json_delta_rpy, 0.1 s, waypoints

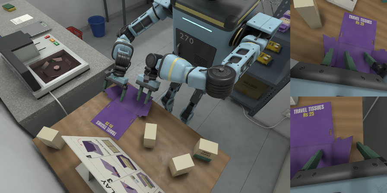R 566 -166 901, 53 12 -84, 29 -96 4, 110. L 499 7 957, 53 16 -83, 23 -97 -3, 34. Base. Camera 863 370 1644, -45 -42 -79, -72 70 3

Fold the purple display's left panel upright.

{"right": {"position": {"x": 0.3, "y": -0.9, "z": -1.7}, "rotation": {"roll": -0.8, "pitch": 0.5, "yaw": 0.1}}, "left": {"position": {"x": -0.1, "y": 7.1, "z": 10.0}, "rotation": {"roll": -0.2, "pitch": -2.2, "yaw": 2.6}, "grip": 0.55}, "base": {"forward": 0.0, "left": 0.1, "turn_left": 0.0}}
